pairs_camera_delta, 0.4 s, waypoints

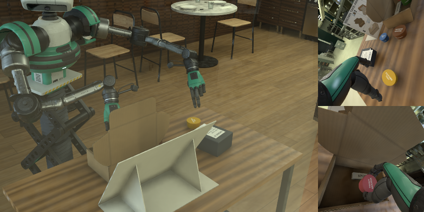R -164 123 1479, 0 90 44, 25 42 -87, 48, tips 15 13 124, 24 76 125, 6 77 125, -10 43 56, -22 42 51. L 177 -29 1749, 20 87 45, -4 -45 89, 94, tips 15 8 124, 24 -102 125, 7 -101 125, -10 -40 66, -21 -39 59. Base. Camera 888, 0 -90 -44

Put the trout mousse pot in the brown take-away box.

R: position x=+0 y=+53 z=+26 rotation rx=+0.0 ry=+0.1 rz=-0.1 grip=-15 thumb thumb_x=+1 thumb_y=+21 thumb_z=-4 index index_x=-1 index_y=-11 index_z=-2 middle middle_x=+0 middle_y=-11 middle_z=-3 ring ring_x=+0 ring_y=+0 ring_z=+0 little little_x=+0 little_y=+0 little_z=+0 | L: thumb thumb_x=+0 thumb_y=+0 thumb_z=+0 index index_x=+0 index_y=+0 index_z=+0 middle middle_x=+0 middle_y=+0 middle_z=+0 ring ring_x=+0 ring_y=+0 ring_z=+0 little little_x=+1 little_y=+0 little_z=-1 | base forward=+0 left=+0 turn_left=+0.0
